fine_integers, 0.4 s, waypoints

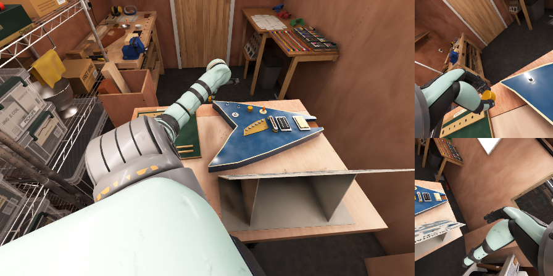R 340 38 574, 0 0 -100, 100 0 0, 81, tips 13 -10 103, 18 89 104, 3 90 105. L 388 663 102, -1 0 -100, -15 -99 0, 17, tips 12 -24 104, 20 -52 105, 6 -54 105. Base. Head 60 49. Camera 32 71 604, 32 57 -75, 87 -50 0
34019,3812,57358,22194,22232,-21,8060,1261,-1037,10329,1784,8899,10428,339,8963,10528,38835,66305,10209,31282,-2419,-121,1663,1208,-2388,10415,2019,-5232,10540,598,-5389,10528,0,0,0,10519,8505

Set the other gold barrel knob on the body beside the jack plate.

34004,3805,57362,22196,22236,-40,8060,1258,-1031,10331,1785,8896,10429,337,8960,10529,47806,61295,9881,30455,-7632,12,203,1338,-3996,9920,1878,-4507,10312,545,-4622,10215,-1,3,0,10494,8487
